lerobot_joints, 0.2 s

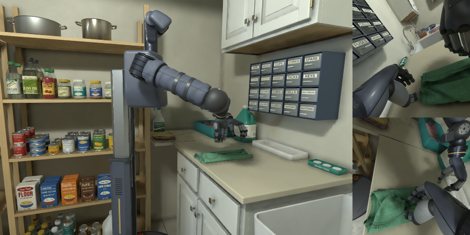R joints 66 18 -89 99 68 -65 2, 412 47 1011, -8 -25 -96, 16 95 -26, 29, tips 15 25 124, 21 68 126, 4 68 125, -12 69 122, -28 71 109. L joints 47 55 -73 91 102 -19 -36, 563 188 996, 17 -31 -94, -67 66 -34, 28, tips 15 -25 124, 21 -68 126, 4 -69 126, -12 -69 122, -28 -71 109. Torso joints 878. Base. Camera 288 -1078 1286, -9 99 -13, 100 10 1
{"right_j1.pos": 66.1, "right_j2.pos": 18.4, "right_j3.pos": -89.2, "right_j4.pos": 99.4, "right_j5.pos": 68.1, "right_j6.pos": -65.2, "right_j7.pos": 1.7, "right_grip.pos": 30, "right_thumb_x.pos": 14.7, "right_thumb_y.pos": 24.9, "right_thumb_z.pos": 124.3, "right_index_x.pos": 21.2, "right_index_y.pos": 68.4, "right_index_z.pos": 125.5, "right_middle_x.pos": 3.8, "right_middle_y.pos": 68.4, "right_middle_z.pos": 125.5, "right_ring_x.pos": -12.4, "right_ring_y.pos": 69.0, "right_ring_z.pos": 121.6, "right_little_x.pos": -27.6, "right_little_y.pos": 70.8, "right_little_z.pos": 109.2, "left_j1.pos": 47.3, "left_j2.pos": 55.4, "left_j3.pos": -72.8, "left_j4.pos": 91.4, "left_j5.pos": 102.3, "left_j6.pos": -19.5, "left_j7.pos": -36.3, "left_grip.pos": 29, "left_thumb_x.pos": 15.3, "left_thumb_y.pos": -25.4, "left_thumb_z.pos": 124.4, "left_index_x.pos": 21.0, "left_index_y.pos": -68.3, "left_index_z.pos": 125.9, "left_middle_x.pos": 4.2, "left_middle_y.pos": -68.8, "left_middle_z.pos": 125.6, "left_ring_x.pos": -12.3, "left_ring_y.pos": -69.4, "left_ring_z.pos": 121.8, "left_little_x.pos": -27.5, "left_little_y.pos": -70.7, "left_little_z.pos": 109.4, "t1.pos": 877.6, "forward.pos": 0.0, "left.pos": 0.0, "turn_left.pos": 0.0}

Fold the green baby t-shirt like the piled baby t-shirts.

{"right_j1.pos": 64.7, "right_j2.pos": 21.7, "right_j3.pos": -87.3, "right_j4.pos": 99.9, "right_j5.pos": 68.1, "right_j6.pos": -61.7, "right_j7.pos": 1.8, "right_grip.pos": 30, "right_thumb_x.pos": 14.8, "right_thumb_y.pos": 24.7, "right_thumb_z.pos": 124.3, "right_index_x.pos": 21.1, "right_index_y.pos": 68.5, "right_index_z.pos": 125.5, "right_middle_x.pos": 4.1, "right_middle_y.pos": 67.8, "right_middle_z.pos": 125.2, "right_ring_x.pos": -12.4, "right_ring_y.pos": 68.6, "right_ring_z.pos": 121.5, "right_little_x.pos": -27.6, "right_little_y.pos": 71.0, "right_little_z.pos": 109.2, "left_j1.pos": 52.8, "left_j2.pos": 57.0, "left_j3.pos": -80.4, "left_j4.pos": 94.1, "left_j5.pos": 87.0, "left_j6.pos": -15.9, "left_j7.pos": -14.0, "left_grip.pos": 29, "left_thumb_x.pos": 15.3, "left_thumb_y.pos": -25.4, "left_thumb_z.pos": 124.4, "left_index_x.pos": 20.9, "left_index_y.pos": -68.4, "left_index_z.pos": 125.9, "left_middle_x.pos": 4.2, "left_middle_y.pos": -68.9, "left_middle_z.pos": 125.6, "left_ring_x.pos": -12.3, "left_ring_y.pos": -69.4, "left_ring_z.pos": 121.8, "left_little_x.pos": -27.6, "left_little_y.pos": -70.9, "left_little_z.pos": 109.4, "t1.pos": 877.5, "forward.pos": 0.0, "left.pos": 0.0, "turn_left.pos": 0.0}
